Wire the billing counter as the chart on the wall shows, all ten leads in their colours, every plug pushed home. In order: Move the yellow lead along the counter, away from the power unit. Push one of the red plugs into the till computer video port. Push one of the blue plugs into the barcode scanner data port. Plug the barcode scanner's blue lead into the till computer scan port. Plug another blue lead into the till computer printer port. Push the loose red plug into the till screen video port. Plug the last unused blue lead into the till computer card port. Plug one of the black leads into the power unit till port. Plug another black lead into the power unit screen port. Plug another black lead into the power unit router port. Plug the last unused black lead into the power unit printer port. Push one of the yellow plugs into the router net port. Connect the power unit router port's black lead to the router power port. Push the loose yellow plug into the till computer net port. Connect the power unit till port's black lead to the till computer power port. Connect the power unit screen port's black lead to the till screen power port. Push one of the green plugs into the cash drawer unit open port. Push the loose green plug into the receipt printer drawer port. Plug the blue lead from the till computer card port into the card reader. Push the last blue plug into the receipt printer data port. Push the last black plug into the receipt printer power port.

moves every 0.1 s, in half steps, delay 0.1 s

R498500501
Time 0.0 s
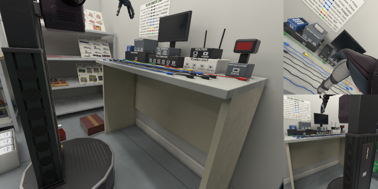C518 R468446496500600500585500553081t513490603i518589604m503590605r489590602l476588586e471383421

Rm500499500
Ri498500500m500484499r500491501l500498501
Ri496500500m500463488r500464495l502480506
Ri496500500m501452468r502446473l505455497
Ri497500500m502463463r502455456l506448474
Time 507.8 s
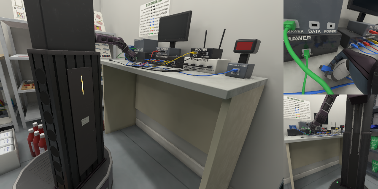C518 R481520546506585553599500489005t513525604i513549605m506537558r492534552l483533547e398474489

R493448499502524499500t501508498i501492497m500500497r500500498
R488448499502534499500t501509498i501491497r500500498l500501498
R488450499499540498500t501511497i501489496m500500498r500501498
R490448498499542498500t501513496i501487495m500501498
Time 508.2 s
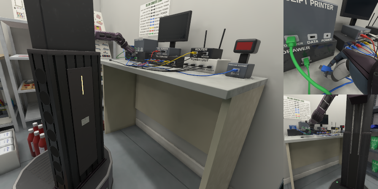C518 R479510546515584551596500472006t513525604i514550605m506537554r492534549l482533545e389467500

R490448498500542500500t502515496i502486495r500501499l500501499
R489448501500542500500t502517495i503484494r500501499
R490452507500544500500t502518494i503482493
R494454516500544500500l500501499
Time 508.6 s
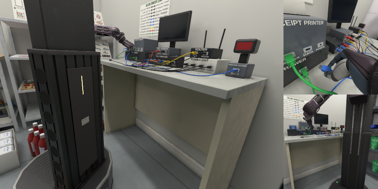C518 R478502546527585546586500449006t513525604i514550606m506538553r492535548l482534544e384458509

R497458526500542500500r499501499
R500460529500540500500t502515495i503485494
R505470531499534498500t502509497i502490496
R515486528499524498500t501507498i501491497
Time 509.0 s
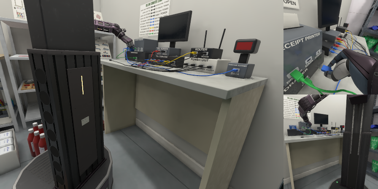C518 R478492551540585535566500425006t513526604i514550606m506538553r491536547l482535543e388448517

R520498524500514500500
R518504516i501492498
R513504509l500500501
R506504504
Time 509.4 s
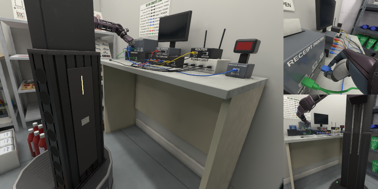C518 R482492556543585531559499419007t513525604i513550606m506538553r491536547l482535543e396447518

hold
hold
hold
hold
hold
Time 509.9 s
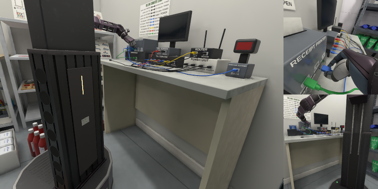C518 R483493556543585531559499419007t513525604i513550606m506538553r491536547l481535543e397447518

hold
hold
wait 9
R504498500496502502500
R510496502493504503500
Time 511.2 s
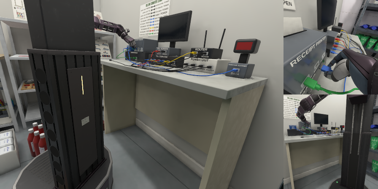C518 R483493556543585531559499419007t513525604i513550606m506538553r491536547l481535543e397447518

R511496504495504503500t502508498i501491497m500500501
R509496505
R506498504500504500500
R507496506500504500500
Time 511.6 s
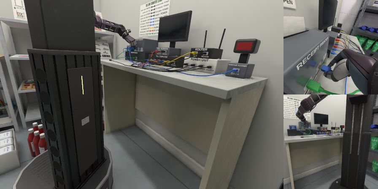C518 R485493557543586527557498418007t514525604i513550606m506538554r491536547l481535543e402445519

R505498506500508500500
R504498505500508500500t502509498
R504498503500506500500t502511497i502489496m500500499l501500500
Rt503513496i502487495
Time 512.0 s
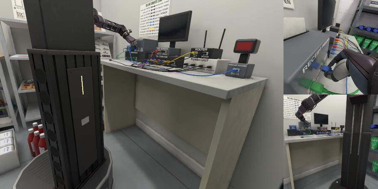C518 R486493558544586525553497415006t513525604i513550606m506538553r491536547l481535543e406444520

R503498501502502499500t503514496i502485494
Rt504516495i503483493
Rt504517494i504482492l500500499
Ri503482493
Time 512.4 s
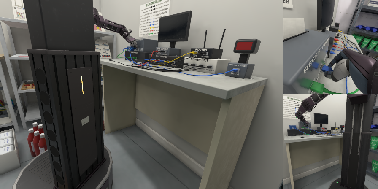C518 R486493558544586525552498415006t513525604i513549605m506538553r491536547l482535543e407444520

Ri501482492
Ri497480491
Rt505514496i502484494
Rt506516495i503483494
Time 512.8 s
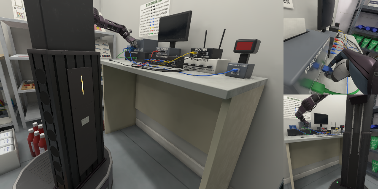C518 R486493559544586525552498415006t512525604i513549605m506538553r491536547l481535542e407444520

Rt506518494i503483493
hold
R502500499500502500500t506522492i504479490
R505500502500506500500t506523491i504478489
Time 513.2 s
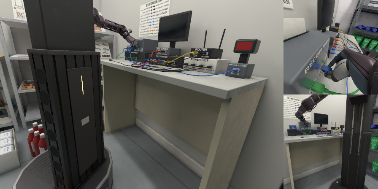C518 R486493558544586525552498415006t513525604i513549605m506538553r491536547l481535542e407444520

R508500503500508500500
R511500506500510500500
R512500507500510500500
R514498507
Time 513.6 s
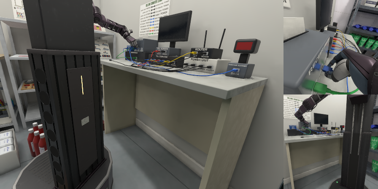C518 R486493559545586521546498411005t511526604i514550605m506538553r491536547l481535542e414441520

R514498507502504499500t509522492i503477489
hold
hold
hold
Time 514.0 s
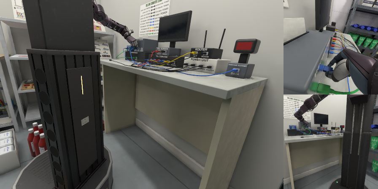C518 R487493560546586521544498410004t510527603i514550605m506538553r491536547l481535542e418439519

Rt511521492
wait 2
Rt507512496i502487495
Rt501501500i500499500
Rt500498500i500502500
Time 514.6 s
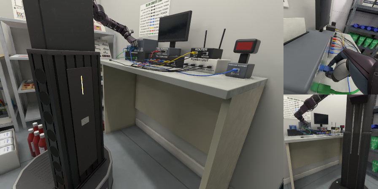C518 R488493560546586521545498411005t510527603i514551606m506538553r491536547l481535542e418439519

Rt500496500i500503500
Rt500496500
Ri500502500
Rt501500501i500503500m500499503r500499502l500499502
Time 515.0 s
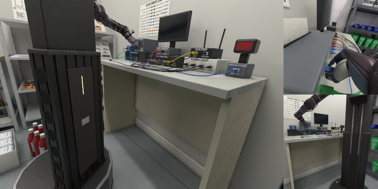C518 R489493561546586521545498411010t510523603i514554606m506538553r491536547l481535542e419439519

Rt502500501i499502500m500499506r500499503l500499503
R496498495500496500500m500498506r501497504l501498505
R491496491502490499500m499499506r500499505l501499502
R482492484504482498500t501500500m499500502l501498503
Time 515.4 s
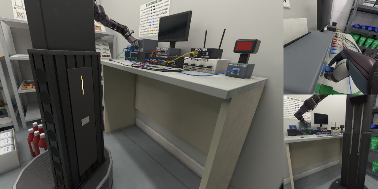C518 R489493560545586523547498412011t512523604i513556606m506536559r492533551l482533547e415441520

R470486479505474497500m500500502r500500502l501499502
R459478473505470496500m500500502r500500502e387522500
R453472471504472494500m500500502l500500501
R447474472503470492500r500500502l500500501
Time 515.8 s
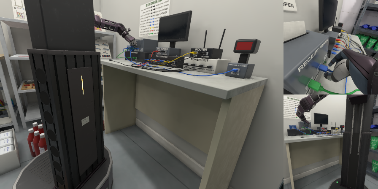C518 R483490557542585532561500421011t512523604i513556606m505536561r492533554l482532548e399445520

R445480477505466491500m500501501l500500501
R444486480505462491500
R444490480503460492500
R444494480500460491500
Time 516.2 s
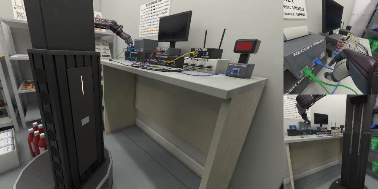C518 R472487553537582544578499437011t512523604i513556606m505537562r492533555l482532549e379447516

R444498480498458492500
R444498480499458494500
R444498480499458494500e459554431
R445500482499458494500
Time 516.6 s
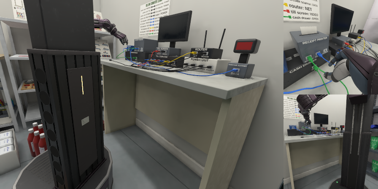C518 R459486549526580554593494464011t512523604i513556606m505537562r492533555l482532550e365454505

R445506482499458494500
R450514483498458496500
R461528487498458501500
R469542490495458504500
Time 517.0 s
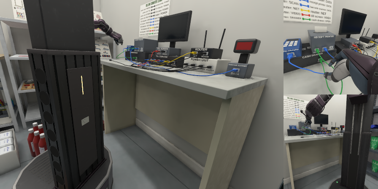C518 R449489547512580558599491492011t512523604i513556606m505537562r492533555l482532550e363466489

R473550490495458504500
R475552490495458503500
R475550490495458503500
R474550492495458504500
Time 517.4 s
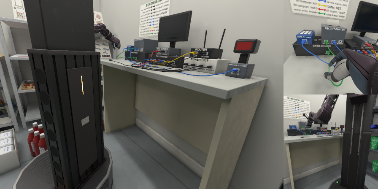C518 R445498545496582557598493517011t512523604i513556606m505537562r492533555l482532550e369473478

R474550492494458505500
R474552492494460505500
R474552492495460504500e536514468
R477546493495462504500e523506487
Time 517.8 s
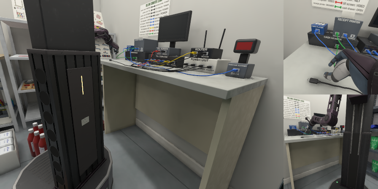C518 R438509543477584548588498547011t512523604i513556606m505537562r492533555l482532550e380480464

R480536496496470502500e516504497
R488522497498480501500e514502496
R492512497498490501500e508502498
hold
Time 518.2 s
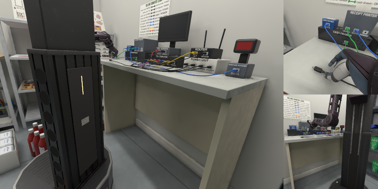C518 R436515543469585542580500560011t512523604i513556606m505537562r492533555l482532550e382481463

hold
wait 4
R493504508
R485508520
R479516530502502499500
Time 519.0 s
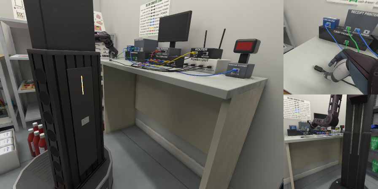C518 R435515543469585542580500560011t512523604i513556606m505537562r492533555l482532550e382481464

R477520531
R483522521
R491516509
R496510502
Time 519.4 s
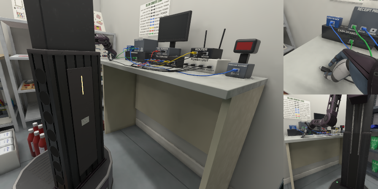C518 R432519549469585543581499559011t512523604i513556606m505537562r492533555l482532550e380480467

R497504499501502502500
hold
R499500498500500500500
hold
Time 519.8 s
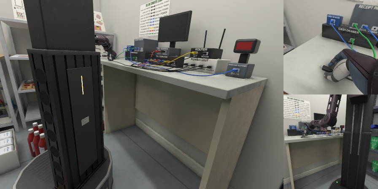C518 R431520549469585543581500558011t512523604i513556606m505537562r492533555l482532550e380480467

hold
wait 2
Rt500505500i500493500
hold
Ri500493499
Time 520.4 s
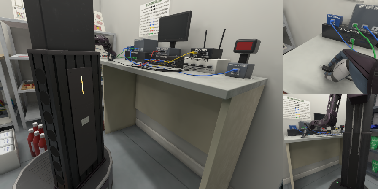C518 R431520549469585543581500559010t512523604i513555606m505537562r492533555l482532550e380480467

Rt500504500i501492499
Rt500504500
Rt501504499i501495499
Rt501508497i501492497m500500498r500501498l500501499
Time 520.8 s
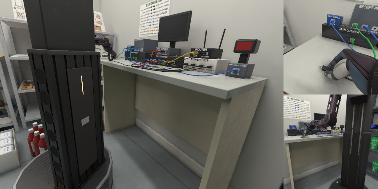C518 R431520549469585543581500559003t512527605i513548606m505537562r492533555l482532550e380480467

Rt501512495i502488495m500500497r500500497l501500498
R497496499
R499488498t501513496i502488495m500500497r500500498l501500498
R499478498500502500500m500500497r500500498l500500498
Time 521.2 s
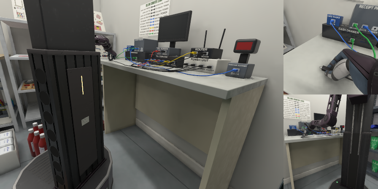C518 R431520549469585543581500559002t512528604i513547605m505537560r492534553l483533548e380480467

R506464495500510500500r500500498
R513452494500520500500
R522444490500532500500i502488496m500500497r500500498l500501498
R525444488500538500500
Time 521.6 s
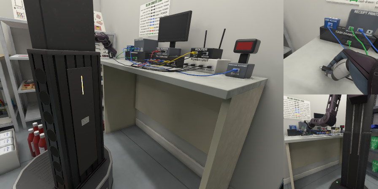C518 R433514548472585545584500554002t512528604i513548605m505537557r492533551l482533546e377479469

R529444486500542500500
R530446488502542499500m500500498r500501498l500501498e455462559
R535452490502542499500
R540458492503542496500
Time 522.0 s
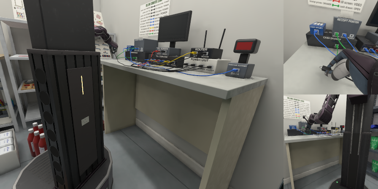C518 R439503547484584551596500529002t512528604i513548606m505537555r492534549l482534544e369473478

R547462496505542496500
R549464497505542496500t502512496m500501499r500501499l500501500
R549468497505542496500
R550468499506542495500
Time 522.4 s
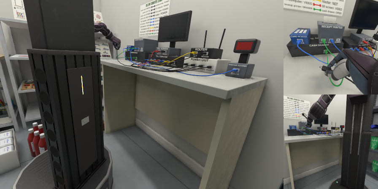C518 R449495546503583556600497498002t512528604i513548606m506538553r492535547l482535543e364463493

R550466499506542495500
R550468499506542495500
R549470497505542496500
R552474498504542498500
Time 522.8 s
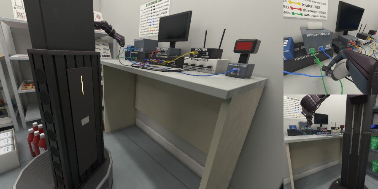C518 R459489546519580556596495473002t512528604i513548606m506538553r492535547l482535543e364455503

R553486495501542502500
R556498492498540505500e555426569
R558508491497540508500e566442555
R559510490495540509500e573466539
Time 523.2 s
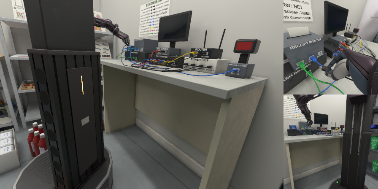C518 R470487546534580550585497448002t512528604i513548606m506538553r492535547l482535543e371440518

R558510491495540509500
R558510491495540509500
R555512499498532505500
R547514507499522503500
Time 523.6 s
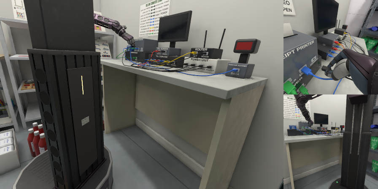C518 R483490544541584536566500425002t512528604i513548606m506538553r492535547l482535543e389438523

R534514511
R519510509
R509504505
R503500501
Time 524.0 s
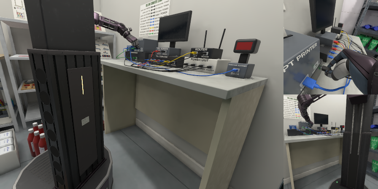C518 R490493546543584533561500421002t512528604i513548606m506538553r492535547l482535543e396440522

hold
hold
hold
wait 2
R503500501497508504500
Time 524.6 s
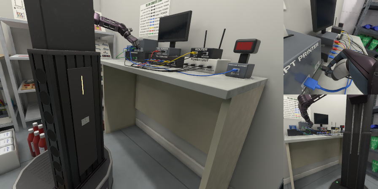C518 R490493546543584533561500421002t512528604i513548606m506538553r492535547l482535543e396440522

R508500503494516507500
R511498504
R508498503
R506498504500502500500
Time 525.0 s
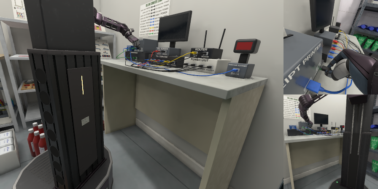C518 R492493547542586528555500417002t512528604i513548606m506538553r492535547l482535543e402440522

R506496504500504500500
R504498505500506500500
R504498505500506500500
R502500504500506500500
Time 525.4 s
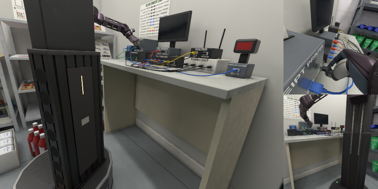C518 R493493548543586526552499415002t511529604i513548606m506538553r492535547l482535543e405440522

R502500504t504512497i502487495r499501500e514510493
hold
hold
hold
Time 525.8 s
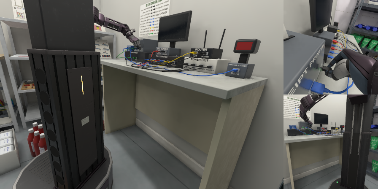C518 R493493548544587525551499414002t511529604i513548606m506538553r491536547l482535543e406441521

R504500503500504500500t505514495i503484493
R507500506500508500500t506521491i505477489
R512498507502510499500t506523490i505476488e533504491
R512498507502508499500e536506492
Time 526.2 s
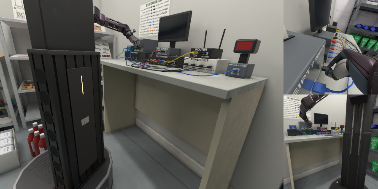C518 R493493549544587523547499412001t511530604i513548606m506538553r491536547l482535543e408441521

R513498509502508499500t507522491e537504489
R513500509e533502491
R513500509500502500500
Rt510521491i505475488
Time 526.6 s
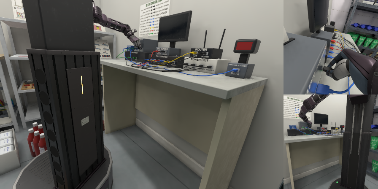C518 R494493550545587521543500410000t509531603i513548606m506538553r491536547l482535543e413442519

hold
R508500503
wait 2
Rt509516494i504480492
Rt503505499i501493498
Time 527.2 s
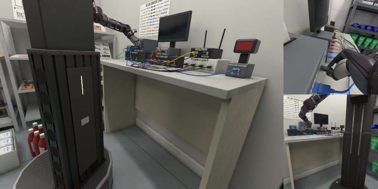C518 R495493550545587521543499410000t509531603i513549606m506538553r491536547l482535543e415442519

Rt500499500i500501500
Rt500497500i500503500
Rt501495500i500505500
Rt503483500i500517499m500498503r500500501l501498502
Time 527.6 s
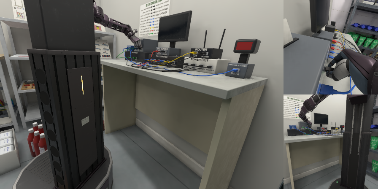C518 R496493551545587521543499410005t508527604i513552606m506538553r491536547l482535543e415442519

Rt504473500i499521499m500499503r500498505l500499502
Rt503481500m500500505r500499504l500499504
Ri500508500m500500505l500499502
Rt503496500m500500505r501498503l501498503
